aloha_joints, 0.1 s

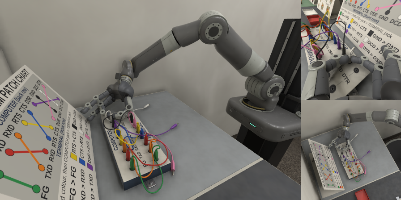R joints 10 46 -20 82 54 95 -65, 768 -35 880, 44 78 -44, 88 -47 4, 3, tips 0 -16 159, 30 96 176, 0 10 161, -30 96 175. Torso joints 570. Base. Camera 766 479 1213, -26 -85 -46, -96 29 1
[0.181, 0.806, -0.342, 1.432, 0.950, 1.651, -1.130, 0.02, 0.000, -0.016, 0.159, 0.030, 0.096, 0.176, 0.000, 0.010, 0.161, -0.030, 0.096, 0.175, 0.570, 0.000, 0.000, 0.000]

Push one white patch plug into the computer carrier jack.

[0.169, 0.812, -0.363, 1.431, 0.948, 1.655, -1.131, 0.00, 0.000, -0.018, 0.159, 0.030, 0.096, 0.176, 0.000, 0.010, 0.161, -0.030, 0.096, 0.175, 0.569, 0.000, 0.000, 0.000]
